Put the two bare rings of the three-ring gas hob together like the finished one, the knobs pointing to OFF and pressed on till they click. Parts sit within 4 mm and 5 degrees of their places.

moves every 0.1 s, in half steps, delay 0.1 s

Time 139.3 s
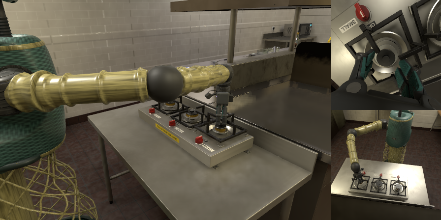C523 R567625510500600500520500598063e498548413

R498510501
R498508501
R497506499
R498506501
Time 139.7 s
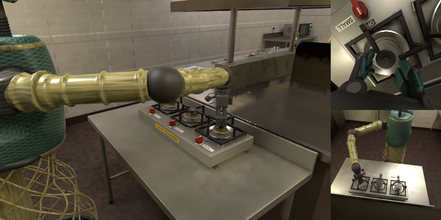C523 R567629510501600499520500598063e498549413

R498504501
R498502501
hold
hold
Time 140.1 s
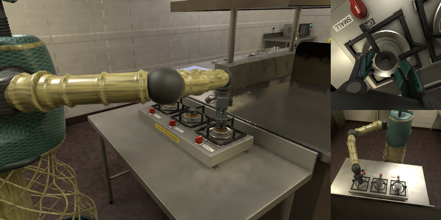C523 R567630510500600500520500598063e498550414

R498492501500500500500
hold
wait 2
R498498501500500500518
hold
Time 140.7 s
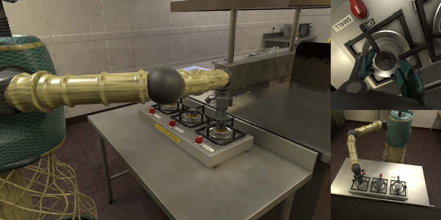C523 R567630510500600500520500598063e498550414

hold
hold
hold
R499486498499502498500
